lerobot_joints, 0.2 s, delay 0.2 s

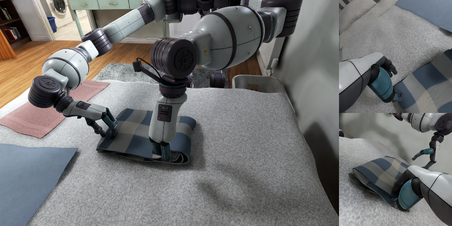R joints 112 43 -63 58 120 -83 -84, 908 -301 34, -1 23 -97, -3 97 23, 25, tips 21 35 153, 30 80 154, 6 80 154. L joints 137 11 -94 55 85 -79 42, 981 -38 123, -39 2 -92, -92 4 39, 60, tips 22 -18 153, 30 -98 155, 5 -98 155. Torso joints 126. Camera 1357 73 544, -75 -20 -63, -22 97 -5
{"right_j1.pos": 112.1, "right_j2.pos": 42.8, "right_j3.pos": -62.9, "right_j4.pos": 57.6, "right_j5.pos": 120.0, "right_j6.pos": -83.4, "right_j7.pos": -83.5, "right_grip.pos": 21, "right_thumb_x.pos": 21.4, "right_thumb_y.pos": 35.2, "right_thumb_z.pos": 153.1, "right_index_x.pos": 29.7, "right_index_y.pos": 80.4, "right_index_z.pos": 154.3, "right_middle_x.pos": 5.9, "right_middle_y.pos": 80.4, "right_middle_z.pos": 154.4, "left_j1.pos": 137.2, "left_j2.pos": 10.6, "left_j3.pos": -93.5, "left_j4.pos": 54.6, "left_j5.pos": 84.6, "left_j6.pos": -78.7, "left_j7.pos": 42.2, "left_grip.pos": 50, "left_thumb_x.pos": 21.5, "left_thumb_y.pos": -17.7, "left_thumb_z.pos": 153.3, "left_index_x.pos": 30.0, "left_index_y.pos": -97.7, "left_index_z.pos": 154.7, "left_middle_x.pos": 5.4, "left_middle_y.pos": -97.9, "left_middle_z.pos": 154.5, "t1.pos": 125.6}

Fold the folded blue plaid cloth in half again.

{"right_j1.pos": 111.8, "right_j2.pos": 42.7, "right_j3.pos": -62.7, "right_j4.pos": 57.3, "right_j5.pos": 120.1, "right_j6.pos": -83.4, "right_j7.pos": -84.0, "right_grip.pos": 23, "right_thumb_x.pos": 21.4, "right_thumb_y.pos": 34.5, "right_thumb_z.pos": 153.3, "right_index_x.pos": 29.7, "right_index_y.pos": 81.2, "right_index_z.pos": 155.0, "right_middle_x.pos": 5.9, "right_middle_y.pos": 81.4, "right_middle_z.pos": 154.9, "left_j1.pos": 137.1, "left_j2.pos": 10.6, "left_j3.pos": -93.5, "left_j4.pos": 54.5, "left_j5.pos": 84.6, "left_j6.pos": -78.7, "left_j7.pos": 42.2, "left_grip.pos": 51, "left_thumb_x.pos": 21.8, "left_thumb_y.pos": -17.4, "left_thumb_z.pos": 153.3, "left_index_x.pos": 30.0, "left_index_y.pos": -98.0, "left_index_z.pos": 154.7, "left_middle_x.pos": 5.5, "left_middle_y.pos": -98.0, "left_middle_z.pos": 154.5, "t1.pos": 125.6}
